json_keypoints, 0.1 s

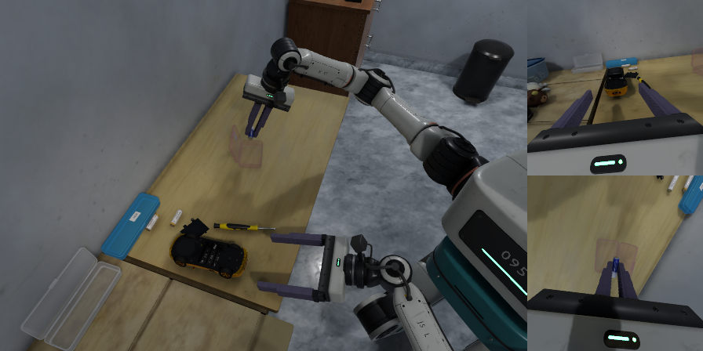R 377 -631 109, 29 -15 -94, 84 -44 33, 13. L 500 -248 79, 75 -61 -26, -63 -78 0, 110. Camera 668 66 778, -28 -59 -75, -91 42 1
{"right": {"points": [342.0, -613.1, 222.4, 362.9, -624.1, 103.6, 390.7, -638.5, 114.5]}, "left": {"points": [410.3, -175.0, 110.0, 459.4, -298.4, 78.8, 541.1, -197.9, 79.0]}}

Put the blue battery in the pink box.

{"right": {"points": [345.8, -617.1, 193.0, 368.3, -628.5, 75.3, 385.3, -637.3, 81.1]}, "left": {"points": [410.5, -175.2, 109.8, 459.4, -298.6, 78.5, 541.2, -198.2, 78.6]}}
